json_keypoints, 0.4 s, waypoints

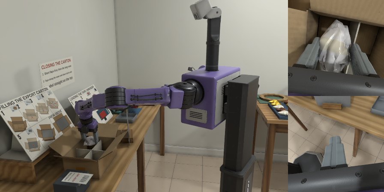R 402 -346 265, 37 75 -55, 90 -44 -1, 0. L 585 359 103, 9 -20 -98, -90 -43 0, 60. Base. Camera -463 1193 705, 60 -76 -26, -79 -62 -2
{"right": {"points": [357.4, -435.9, 330.7, 392.7, -341.2, 265.3, 410.6, -350.0, 265.2]}, "left": {"points": [573.9, 382.5, 220.1, 548.6, 341.9, 102.9, 621.4, 376.2, 102.9]}, "base": [0.0, 0.0, 0.000]}

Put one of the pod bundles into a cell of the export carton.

{"right": {"points": [357.0, -435.9, 330.9, 391.7, -340.9, 265.5, 410.8, -350.3, 265.3]}, "left": {"points": [568.1, 379.8, 217.4, 543.9, 339.7, 100.2, 614.7, 373.0, 100.3]}}
